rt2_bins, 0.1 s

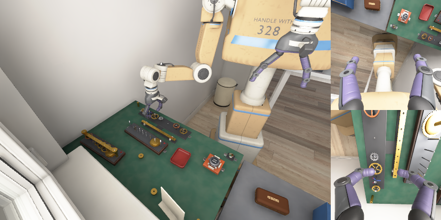R 256 -498 903, 1 1 -100, 94 -34 0, 47, tips 0 -32 130, 0 32 130. L 283 -29 1191, 0 0 -100, 0 -100 0, 126, tips 0 75 146, 0 -74 147. Base. Camera 822 -237 1448, -73 -25 -64, -31 95 -2

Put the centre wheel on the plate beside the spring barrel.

0 119 124 120 128 128 128 160 128 128 128 128 128 128 128 128 128 128 128 128 0 128 128 128 128 128 128 128 128 128
